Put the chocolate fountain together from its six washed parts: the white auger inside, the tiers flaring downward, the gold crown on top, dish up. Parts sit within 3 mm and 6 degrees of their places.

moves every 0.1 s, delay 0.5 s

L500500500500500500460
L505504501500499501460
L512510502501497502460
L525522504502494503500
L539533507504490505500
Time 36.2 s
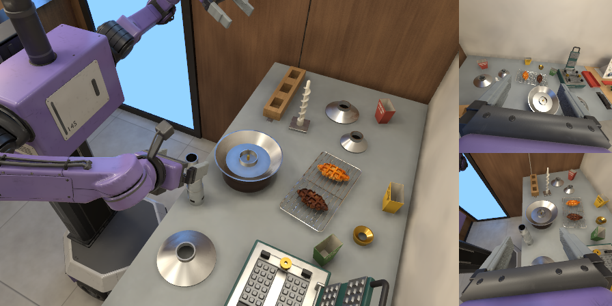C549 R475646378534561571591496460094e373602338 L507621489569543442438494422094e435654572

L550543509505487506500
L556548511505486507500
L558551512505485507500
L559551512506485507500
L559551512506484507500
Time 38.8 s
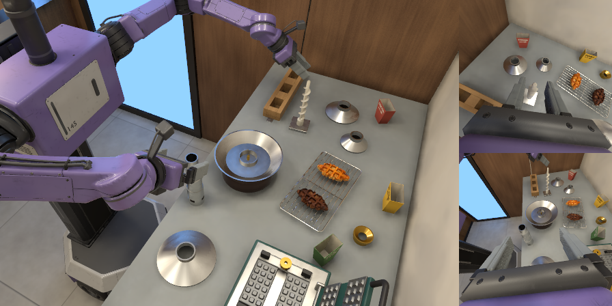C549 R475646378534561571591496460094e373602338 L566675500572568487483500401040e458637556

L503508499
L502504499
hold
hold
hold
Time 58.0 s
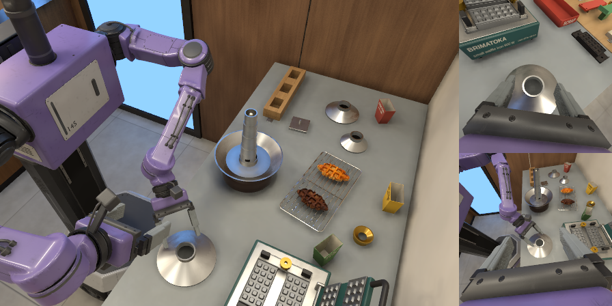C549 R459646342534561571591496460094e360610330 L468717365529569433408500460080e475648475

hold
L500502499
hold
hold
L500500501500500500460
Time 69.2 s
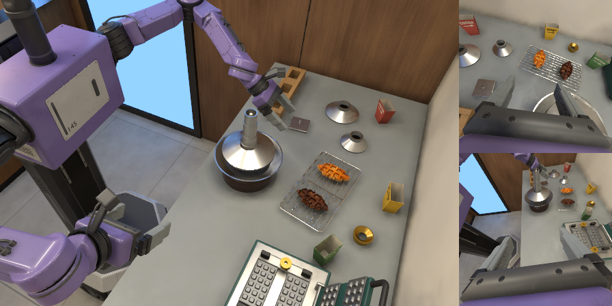C549 R459646342534561571591496460094e360611330 L547690458568567470460500409080e467638545

B447500500
B447500500
B455500500
B469500500
hold
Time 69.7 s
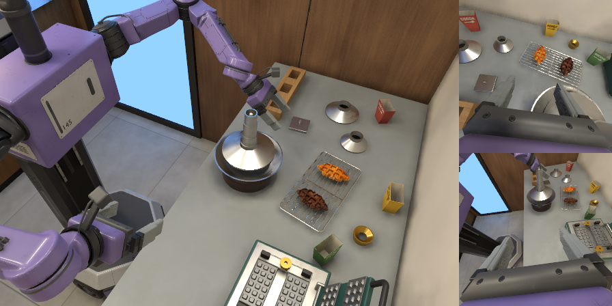C549 R449647346534561571592496460094e350611335 L538691462567568471460500409080e457638550

B498500507
B501500520
R503501500 L502502500 B500500536
L498499504 B500500549
R499497504 B500500560
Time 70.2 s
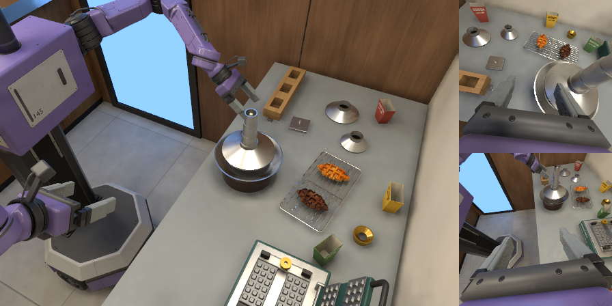C549 R429645355535561571591495460094e332611343 L518689471568567470460500409080e439638558

R501500502 B500500569
L501501501 B500500575
B500500577
B500500577
B500500574
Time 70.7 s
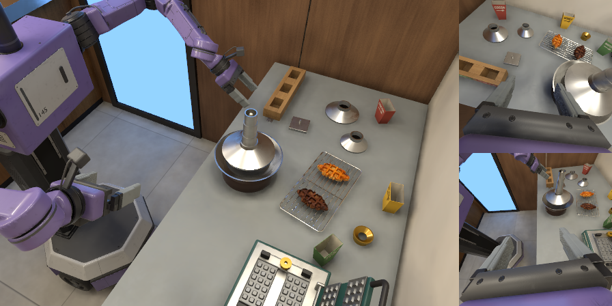C549 R442646365526561575595496470094e344611342 L517690490571567478470501405080e431638566

B500500569
B500500560
B500500548
L500500498 B500500535
L500499498 B500500520
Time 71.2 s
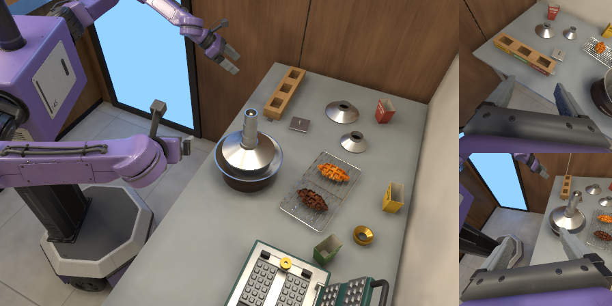C549 R468646401503561579600496499094e383610350 L503690542574567499499500400080e395638591

R499500498 B502500508
R499500497 L501499497 B510500500
L502500498 B522500499
B535500499
B547500500
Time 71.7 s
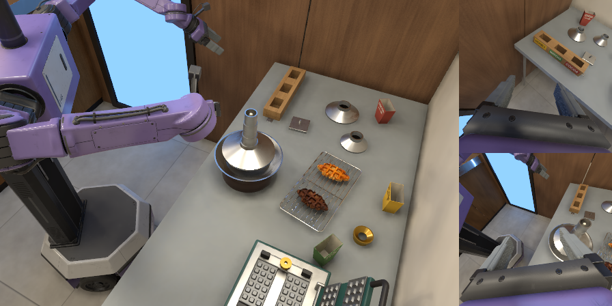C549 R477646422491561578599496515094e400610358 L490690567573567511514500401080e377638598

B557500501
B563500501
B566500501
B566500501
B564500501
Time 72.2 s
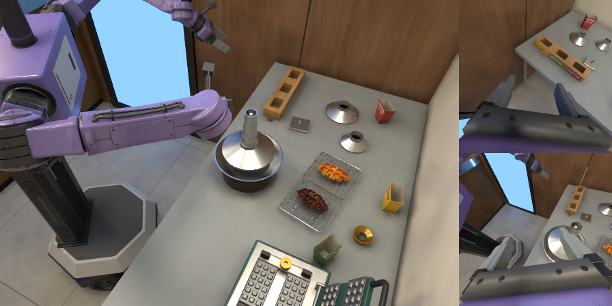C549 R490646423491561578599495515094e414611361 L502690569573567511515500401080e388638600

B559500501
R499499500 B551500501
B541500500
B529500500
B515500500
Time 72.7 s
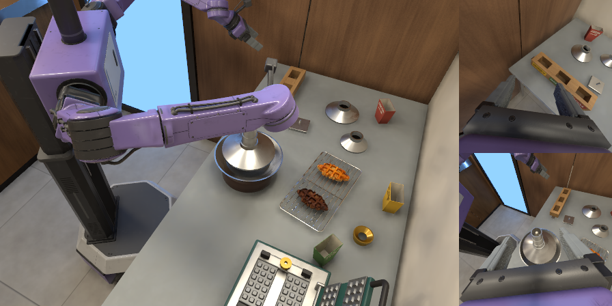C549 R524646429490561578599496515094e447611366 L535690574573567512515500401080e421638605

B504500496
B499500484
B499500467
R500500498 L501499498 B500500451
R502502497 L503501497 B500500439
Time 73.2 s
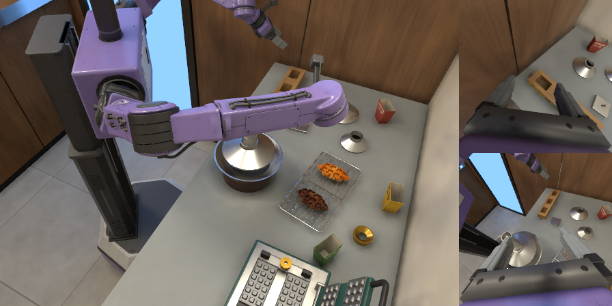C549 R543646432490561578599496516094e466611368 L555691577573568512515500401080e440638607

R501501497 L502500497 B500500431
B500500426
B500500426
B500500429
R500500500 B500500436
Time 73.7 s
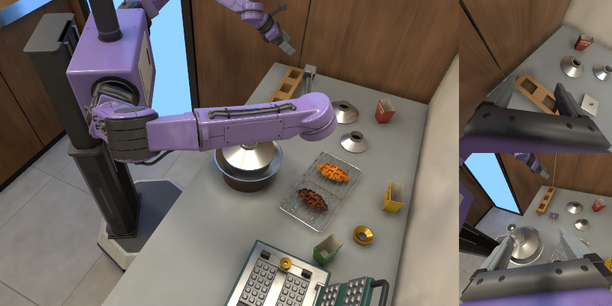C549 R537646418498561579600496505094e457611364 L563690561574567504505500400080e450638604

B500500446
R500500501 B500500459
L499500502 B500500475
R501500502
R502500503 L500501503
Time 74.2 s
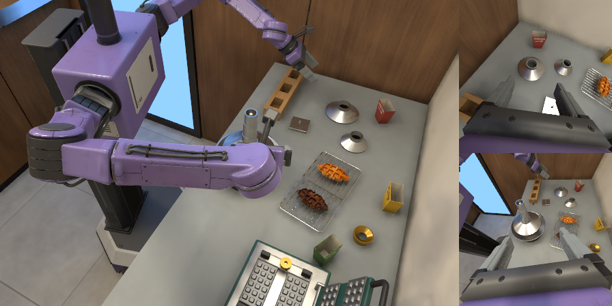C549 R515646382520561576597496477094e420611353 L580690513572567484477500403080e486637584

hold
hold
hold
hold
L507505505500498500495
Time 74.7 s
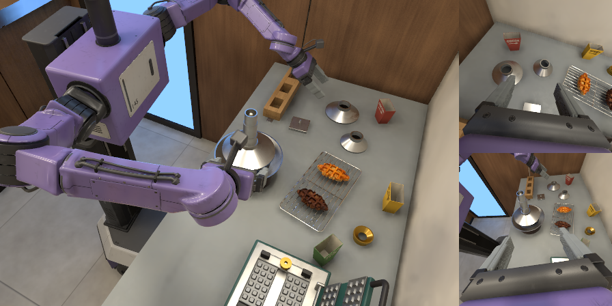C549 R507646374527561574595496470094e410611352 L582690499570567478469501405080e494638577

L516512512500496500500
L529522522500492499500
L540530529500489499500
L548536535500487499500
L551540537500487499500
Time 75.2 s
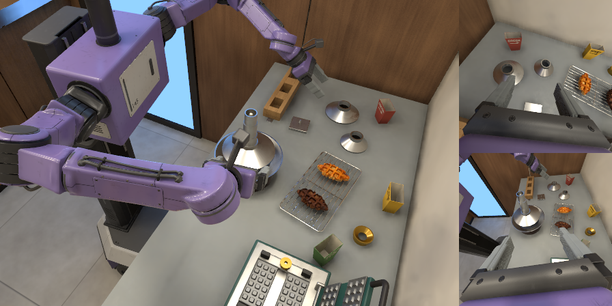C549 R507646374526561574595496470094e411611352 L582690499570567478470500405077e494638577

L548541534499488499500
L543540529499490499500
L532533520500493499500
L522525512500495499500
L512516505
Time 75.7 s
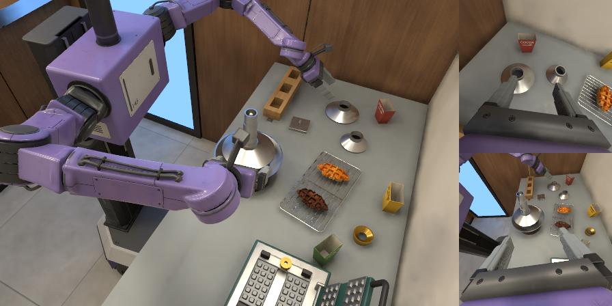C549 R507646374526561574595496470094e411611352 L597701510573567488483500401075e498641572

L506509502
L503505501
hold
hold
L500500500
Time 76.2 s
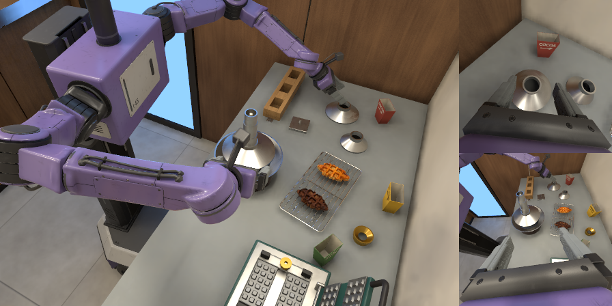C549 R507646374526561574595496470094e410611352 L610713518575566494492500400075e503646565

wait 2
L503506500
L507513500
L511521500
L513526500
L512524500
L509519500
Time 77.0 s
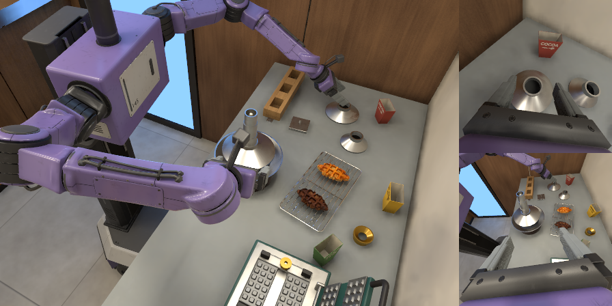C549 R507646374526561574595496470094e411611352 L611715518575566495493500400075e504648564

L506512500
L503507500
L502504500
hold
hold
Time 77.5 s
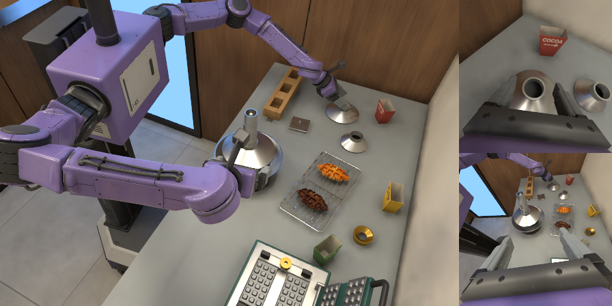C549 R507646374526561574595496470094e411611352 L615723518575566495493500400075e507653558

hold
hold
L500500500500500500460
L500500500500500500460
L500500500500500500460
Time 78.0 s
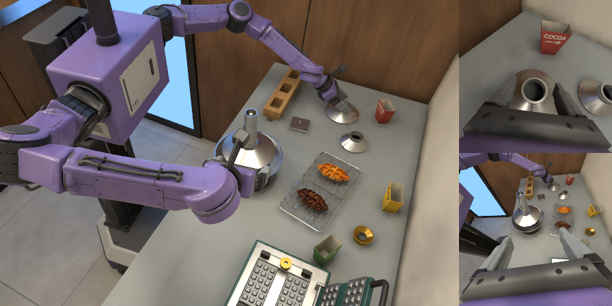C549 R507646374526561574595496470094e411611352 L616726518575566495493500400075e507654556

L500500500500500500460
L500499500500500500490
L500499500500500500490
L500495500500501500490
L500486500
L495473497500502500500
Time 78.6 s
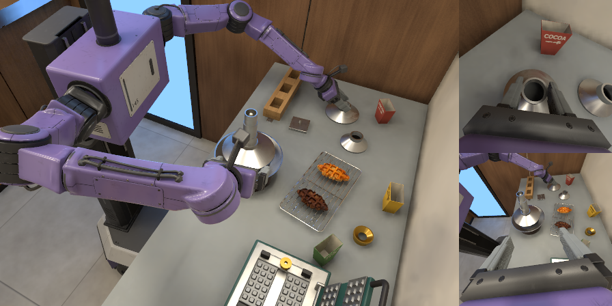C549 R507646374526561574595496470094e411611352 L616726518575566495493500400050e507654556

L488458491500505500500
L477450482500507500500
L467449473500509500500
L458452467500509500500
L454455463500509500500
L452455462500509500500
L451455461500510500500
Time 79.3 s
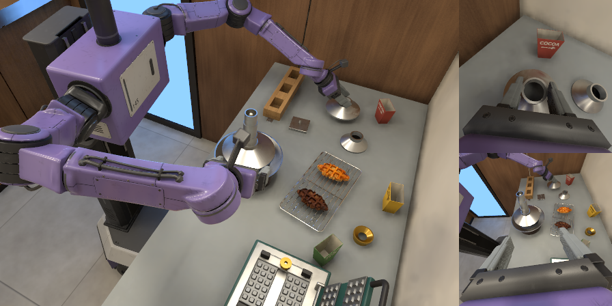C549 R507646374526561574595496470094e411611352 L614716516575566492489500401050e505648561

L451456461500510500500
L451456462500510500500e490486511
L451456462500509500500
L451456462500509501500
L451456462500509501500
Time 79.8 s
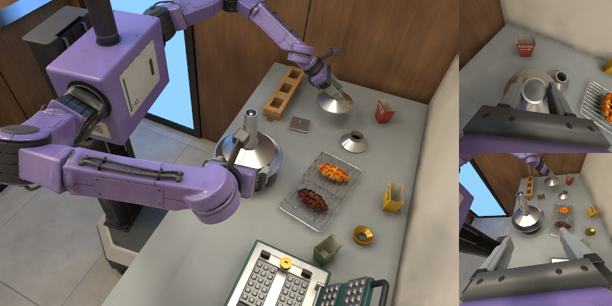C549 R507646374526561574595496470094e411611352 L597697502573566483477500403050e500639570

L451455461500510500500
L451455461500510500500
L450456461500510500500
L450457461500510500500
L449459461500509500500
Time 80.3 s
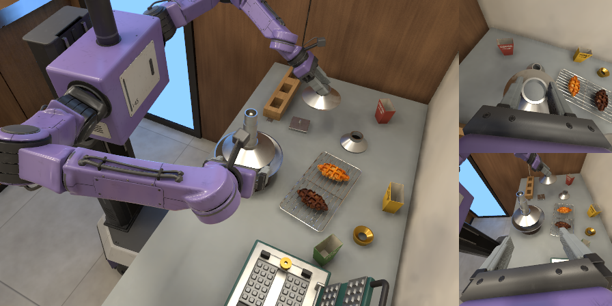C549 R507646374526561574595496470094e411611352 L580682489571566475466500406050e497634573

L448462460500509500500
L446466459500510500500
L444471458500510500500
L443475457500510501500
L442481456500510501500
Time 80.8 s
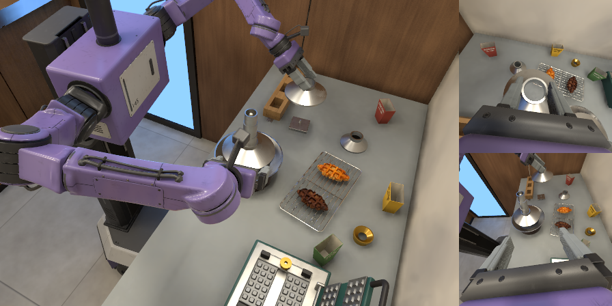C549 R507646374526561574595496470094e411611352 L559664472567566465454500411050e495625571

L441486455500510500500
L443493456500509500500
L447498460500508500500
L458504468499507500500
L470507478499505500500
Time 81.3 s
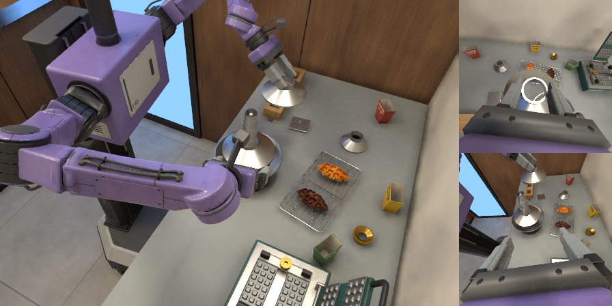C549 R507646374526561574595496470094e411611352 L538652456562566457443500418050e496616563

L482509488
L491508494
L496506498500501500500
L499503499
hold
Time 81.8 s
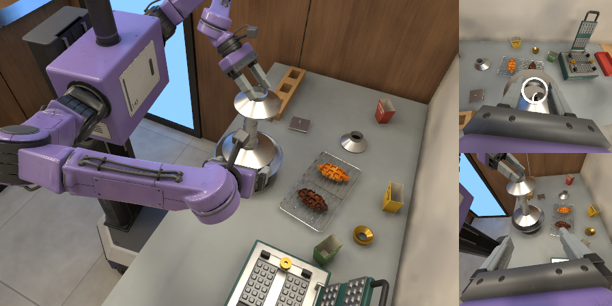C549 R507646374526561574595496470094e411611352 L520651441557566451435501424050e497610553

hold
L500507500
L500516501
L500530501
L500540501
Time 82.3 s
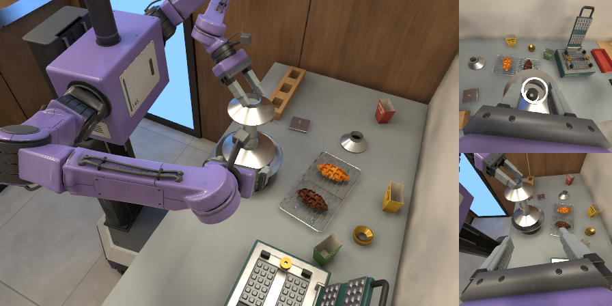C549 R507646374526561574595496470094e411611352 L517654439556566450433500425050e498610550

L500543500
L500540500
L499531500
L499522501
L499513501
L500508500
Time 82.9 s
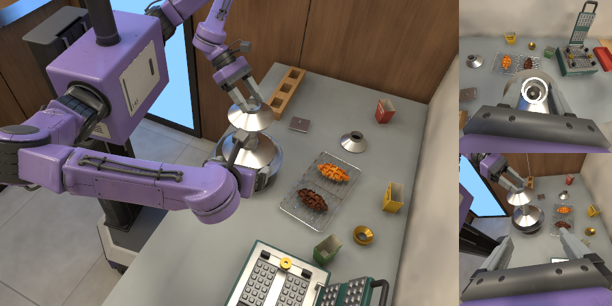C549 R507646374526561574595496470094e411611352 L517663439556566450433500425050e501613548

L500504500
hold
hold
hold
L500506500
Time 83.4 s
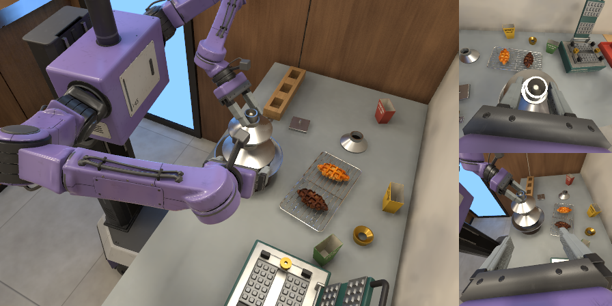C549 R507646374526561574595496470094e411611352 L517673439556566450433500425050e503616546

L500512500
L499520500
L499524501
L499522501
L500517501
L500511500
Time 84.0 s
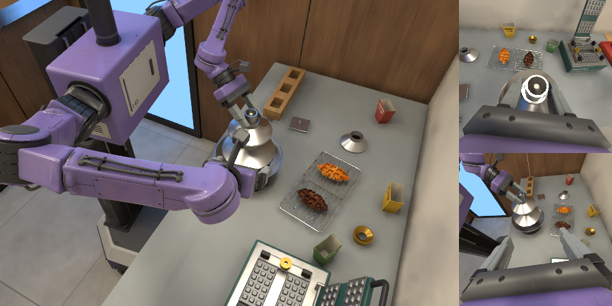C549 R507646374526561574595496470094e411611352 L517675439556566450433500425050e503617546

L500507500
hold
hold
hold
L499501500500500500520
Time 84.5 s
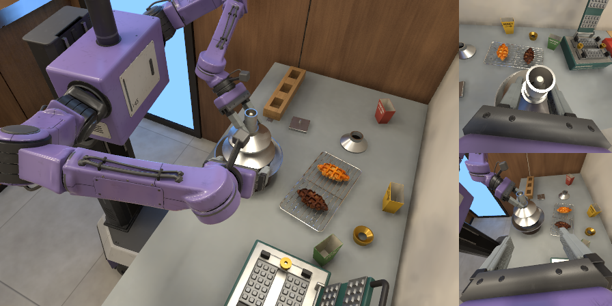C549 R507646374526561574595496470094e411611352 L517682439556566450433500425050e505620544

hold
hold
L500500500
L499498501
L496492505
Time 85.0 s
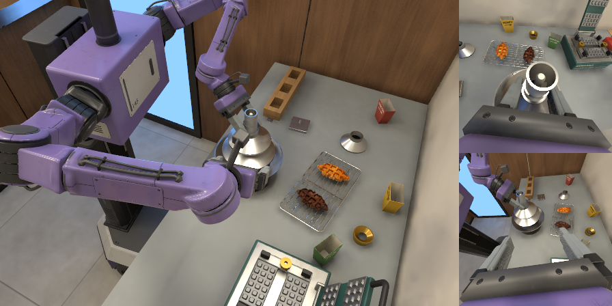C549 R507646374526561574595496470094e411611352 L517684439556566450433500425054e505620544

L490482510
L483467518
L478454526
L484445534500498500500
L497441538500497500500
L516444539500496500500
